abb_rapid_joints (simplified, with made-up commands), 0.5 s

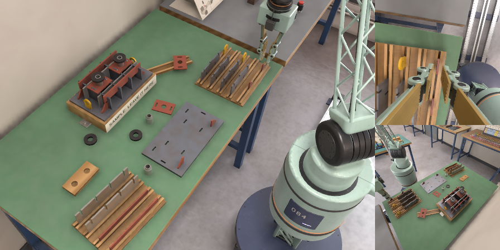R joints 130 20 131 0 29 49, -308 -407 913, 0 0 -100, -1 100 0, 19. Torso joints 21. Base. Camera 878 -60 2001, -52 -31 -80, -54 84 3
MoveAbsJ [129.8,20.1,131.4,0.5,28.5,49.0], v10, fine, tool0;
g_MoveTo 19.0;
Set_torso [20.6];
Set_base [0.0,0.0,0.0];

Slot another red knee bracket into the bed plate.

MoveAbsJ [129.8,23.9,133.2,0.5,22.9,48.9], v100, fine, tool0;
Set_base [0.1,0.0,0.0];
